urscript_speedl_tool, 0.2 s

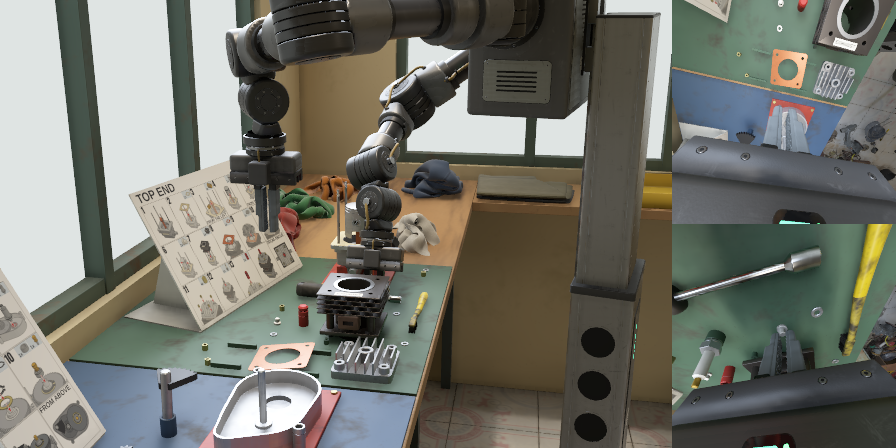R 65 606 1481, -8 94 -33, 97 0 -24, 8. L -118 366 1262, 0 100 0, 97 0 -23, 7. Base. Camera 1435, 0 28 96, 100 1 0

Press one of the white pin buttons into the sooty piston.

speedl(in_tool([-0.008, 0.004, -0.024, 0.00, 0.00, 0.00]), a=5) # right
rq_move(236) # right
speedl(in_tool([0.013, 0.010, 0.001, 0.01, 0.04, 0.04]), a=5) # left
rq_move(235) # left
set_base([0.000, 0.000, 0.00])
